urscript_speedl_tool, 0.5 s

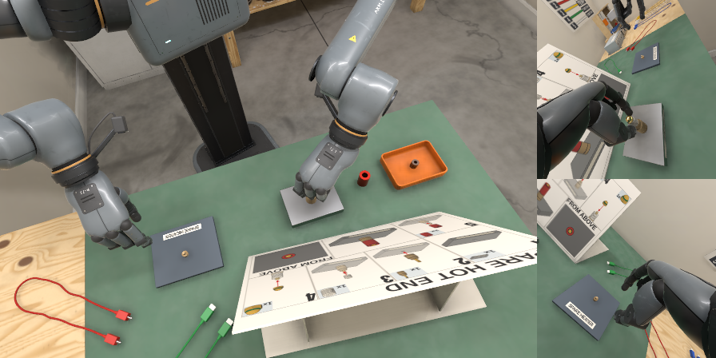R -301 509 172, 1 100 -5, 43 -5 -90, 24, tips 17 18 123, 26 74 125, 6 44 75, -13 41 67. L 27 570 268, -4 100 -2, 67 4 74, 8, tips 17 -29 123, 25 -64 124, 6 -44 65, -13 -41 58. Base. Camera 653, -10 88 46, 99 11 0

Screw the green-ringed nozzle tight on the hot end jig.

speedl(in_tool([0.000, 0.000, 0.000, 0.00, 0.00, 0.00]), a=5) # right
rq_move(191) # right
set_thumb([0.000, 0.000, 0.000]) # right
set_index([0.000, 0.000, 0.000]) # right
set_middle([0.000, 0.000, 0.000]) # right
set_ring([0.000, 0.000, 0.000]) # right
speedl(in_tool([0.005, 0.003, 0.001, -0.01, -0.06, -1.40]), a=5) # left
rq_move(225) # left
set_thumb([0.000, 0.003, 0.001]) # left
set_index([0.001, -0.003, 0.002]) # left
set_middle([0.000, 0.000, 0.011]) # left
set_ring([0.000, 0.001, 0.010]) # left
set_base([0.000, 0.000, 0.000])
